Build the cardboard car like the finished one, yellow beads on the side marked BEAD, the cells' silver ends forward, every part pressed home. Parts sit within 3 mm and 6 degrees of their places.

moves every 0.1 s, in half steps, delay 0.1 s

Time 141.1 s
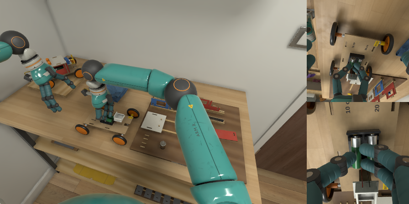C545 R450638363500600500527500596003t500490644i512510646m488511646e520578336 L410616372534594495510501599119t500569645i512432647m488433647e357564307

Rt500499501i500500501m500499501
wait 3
R499514499
R499526499
R500530500
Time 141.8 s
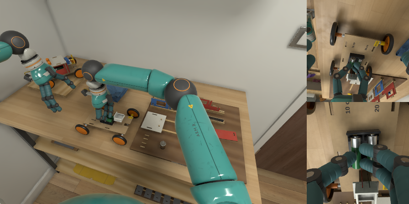C545 R449638363500600500527500596003t500489645i512510647m488510647e519578336 L410616372534594495510501599119t500569645i512432647m488433647e357564307

R501532501m500500499
R501540501
R503544500
R503544500i500501501
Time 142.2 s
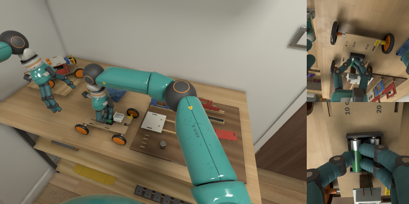C545 R449641363499600501527500596006t500486646i512509645m488509646e520579336 L410616371534594496510501599119t500569645i512432647m488433647e357564307

R504540498t500506498i500501501m500500501
R503520497496498496500t500509497i500499501m500499500
R504498498
R501472499t500508497
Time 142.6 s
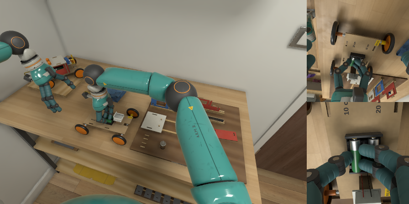C545 R449641363499600501527499596006t500486646i512510644m488508645e520580336 L410616371534594495510501599119t500569645i512432647m488433647e357564307

R501452499t500506497m500497499
R501462499t500498501i500501502m500502501
R500486500
hold
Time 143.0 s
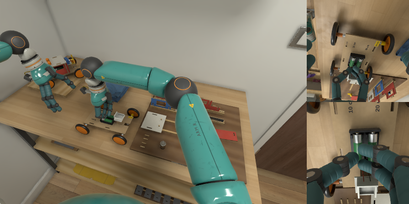C545 R449634362500600500526500597000t500492644i512509646m488507645e520576336 L410616371534594495510501599119t500569645i512432647m488433647e357564307

hold
R503448497t500495500i500504499m500505500 L542506476501496499500
R507398493t500494500i500505499m500506500e502440486 L584512450501494496500
R511378491i500505500 L601512438501492496500
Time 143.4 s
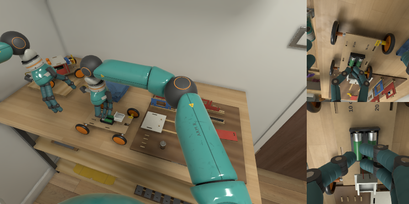C545 R450630363500600499526500597005t500488645i512510647m488510646e519574335 L413617370534594496509501600119t500569645i512432647m488433647e356564306

R518386489500502497500t500498500 L602514440501492496500
R541400489504508493500 L601516441500492494500e513486509
R569416488508514488500 L600516440500492494500e519484515
R594446487509518484500 L601514441503492494500e526484522
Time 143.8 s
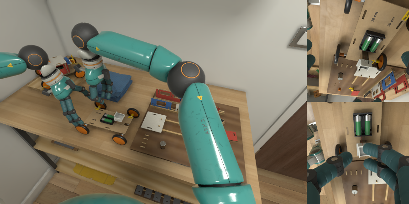C545 R455606361503600501529498596014t500484645i512515647m488515646e521560331 L435620357537593499503499600119t500569645i512432647m488433647e358562307

R610476487511520480500e577454482 L601514441503492494500e534482528
R614494489512522478500e581456477 L598514441500492494500e545480534
R616498487512524478500e580470479 L598514441500492494500e555476538
R617502486512524478500e579484480 L600514440500492494500
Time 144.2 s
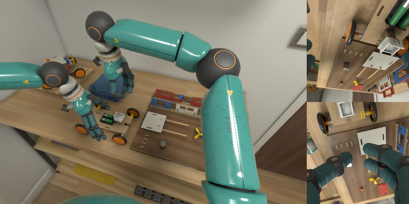C545 R477598358517598509541485590014t500484645i512515647m488515646e538550328 L457623344540591503497498600119t500569645i512432647m488433647e365558313

R618502487512522478500e576488477 L593512444500492494500
R617502486512522478500e573490475 L557508465
R614500486512524478500e567482466 L519502488
R613500484512524478500e564476458
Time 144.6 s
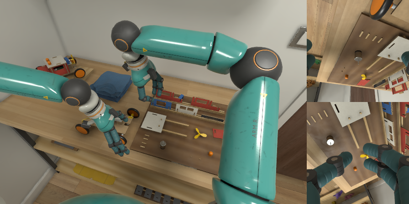C545 R504598355534593514552469579014t500484645i512515647m488515646e555547322 L476625333543590505492498600119t500569645i512432647m488433647e379552320

R615500484512522478500e564486461
R615502484511522480500e564498464
R615506484511522480500
R610522485511520480500
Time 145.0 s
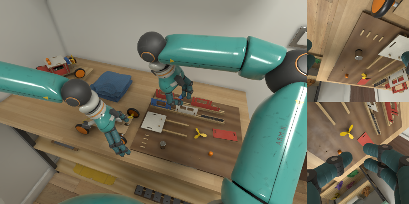C545 R529598352550585515559454566014t500484645i512515647m488515646e569544314 L476625333543590505492498600119t500569645i512432647m488433647e379552321

R600542486512520481500
R573576492508514486500
R545602495505508491500e519536509
R518614498501504496500e498524520
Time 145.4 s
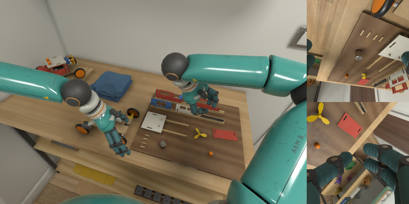C545 R551607349562577514560441554014t500484645i512515647m488515646e581550309 L476625333543590505492498600119t500569645i512432647m488433647e379552320

R504618498e484522529
R499618499e482536537
R500612500e484546537
R499570501
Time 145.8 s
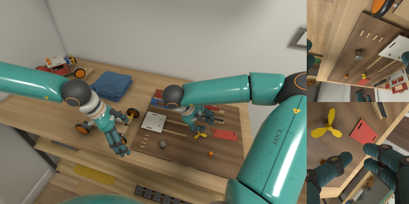C545 R553633348564576513560440553014t500484645i512515647m488515646e579557315 L476625333543590505492498600119t500569645i512432647m488433647e379552321

hold
hold
hold
R500520500503498497500
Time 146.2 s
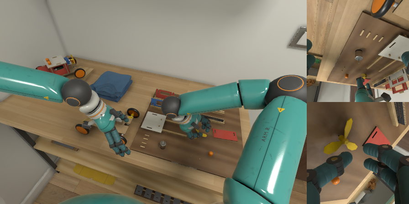C545 R553642348564576513561440553014t500484645i512515647m488515646e577561319 L476625333543590505492498600119t500569645i512432647m488433647e379552321

R499536501505498494500
R499536501504498496500
R500524500
R500512500
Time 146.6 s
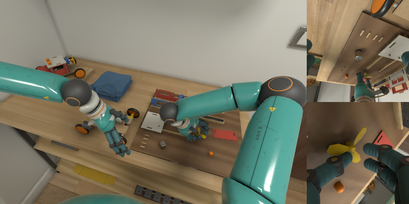C545 R553647348566574515558437552014t500484645i512515647m488515646e575564321 L476625333543590505492498600119t500569645i512432647m488433647e379552321

hold
hold
Rt500503500i500496500m500497500
Rt500504500i500495500m500496500
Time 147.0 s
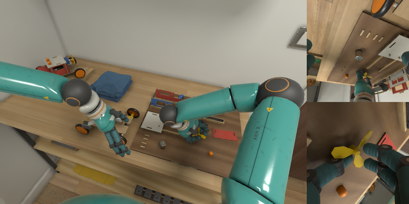C545 R553649348566574516558437552014t500485645i512515647m488515646e575565322 L476625333543590505492498600119t500569645i512432647m488433647e379552321

Rt500504500i500495500m500496500
Rt500504500i500495500m500496500
Rt500504500i500499500m500496500
Rt500499500m500496500
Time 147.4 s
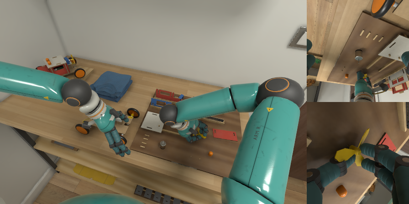C545 R553649348565574516558437552006t500488645i512511647m488511646e575565322 L476625333543590505492498600119t500569645i512432647m488433647e379552321

Rm500495500
Rt500503499i500496499m500499500
Rt500508498i500494498m500499499
Rt500511496i500492497m500497498
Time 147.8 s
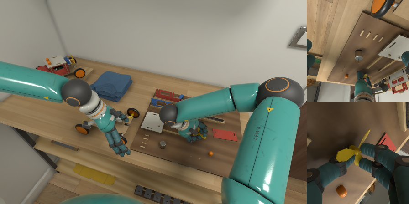C545 R553649348566574516558437552005t500488646i512511647m488508647e575565322 L476625333543590505492498600119t500569645i512432647m488433647e379552321

Rm500494497
Ri500492497m500493497
hold
hold
R500488500
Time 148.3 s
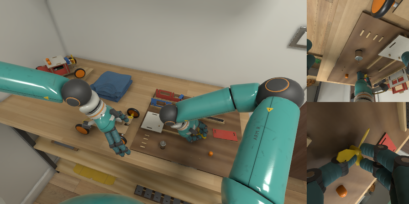C545 R553649348566574516558437552003t500490645i512510647m488510647e575565322 L476625333543590505492498600119t500569645i512432647m488433647e379552321

R500478500
R499476499500502500500t500507497m500494497
R490476496500506500500
R464468491500518500500
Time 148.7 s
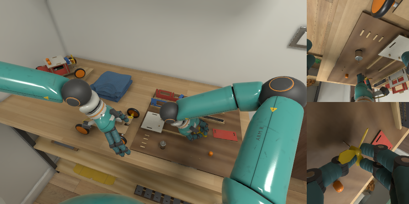C545 R553645348566574515558437552003t500490645i512510647m488509647e576563321 L476625333543590505492498600119t500569645i512432647m488433647e379552321

R436460481499532501500e440476523
R414466475497546503500e413466529
R401478471499554504500e406476530
R397490470500556503500e413498532
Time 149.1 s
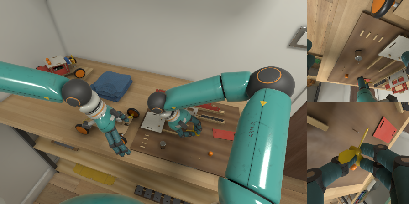C545 R541638344567574500569438538003t500490645i512510647m488510647e564558325 L476625333543590505492498600119t500569645i512432647m488433647e379552321

R397496470499556501500t500508497m500493497e422512528
R398500468497556503500e429518524
R405500470499552504500e443518518
R441500481500532503500i500491497m500492497e468508508
